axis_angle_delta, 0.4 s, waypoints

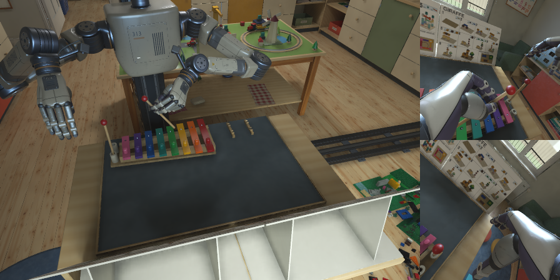R 536 -321 251, 0 0 -100, 100 0 0, 96, tips 15 -12 123, 21 106 124, 4 106 125, -13 107 122, -28 104 102. L 455 -68 184, -11 -85 -52, -99 13 -1, 3, tips 15 -39 124, 23 -57 126, 6 -56 125, -10 -43 56, -22 -42 50. Base. Camera 1250 -183 720, -69 28 -66, 38 93 0

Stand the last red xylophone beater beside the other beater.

right position: 0.0 0.0 0.0; rotation: 0.84 -0.44 -0.31 0.1
left position: -0.5 -15.5 1.3; rotation: -0.99 0.15 -0.02 29.1; gripper: 0.0; thumb: 0.2 -1.8 -0.7; index: -0.2 0.9 -0.3; middle: 0.0 0.8 -0.4; ring: 0.0 0.1 0.0; little: 0.0 0.0 0.0
base: 0.0 0.0 0.0
